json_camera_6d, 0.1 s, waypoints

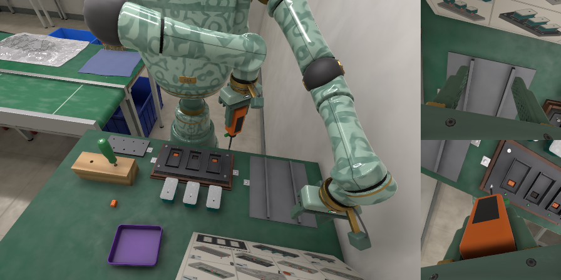R 77 -62 595, -6 65 76, -86 36 -37, 42. L 254 200 497, -6 63 77, -99 -15 5, 60. Base. Camera 636, 5 -64 -76
{"right": {"position": [0.077, -0.062, 0.595], "rotation": [0.510, 0.671, -0.539, -0.859, 0.356, -0.369], "gripper": 0.042}, "left": {"position": [0.254, 0.200, 0.497], "rotation": [-0.150, 0.760, -0.633, -0.987, -0.153, 0.051], "gripper": 0.060}, "base": [0.000, 0.000, 0.000]}

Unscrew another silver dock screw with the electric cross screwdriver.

{"right": {"position": [0.074, -0.051, 0.608], "rotation": [0.503, 0.676, -0.539, -0.862, 0.351, -0.364], "gripper": 0.032}, "left": {"position": [0.254, 0.199, 0.498], "rotation": [-0.154, 0.759, -0.632, -0.986, -0.160, 0.048], "gripper": 0.060}, "base": [0.000, 0.000, 0.000]}
